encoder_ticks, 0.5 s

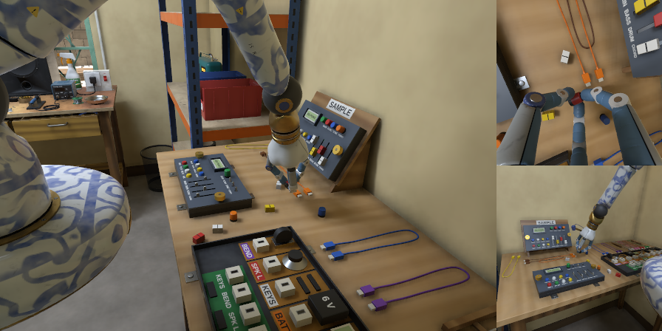R joints -3 46 9 102 28 16 28, 593 147 56, 28 28 -92, 70 -72 -1, 13, tips 0 -17 146, 10 6 144, -13 7 146. Torso joints 572. Base. Camera 270 -465 426, 30 85 -43, 95 -32 1
2017,2573,2148,3207,2370,2225,2361,13,0,-17,146,10,6,144,-13,7,146,572,0,0,2048

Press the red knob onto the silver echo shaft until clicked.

2468,2868,2654,3328,2041,1875,2023,0,0,-9,142,8,4,143,-6,-1,141,574,0,0,2048
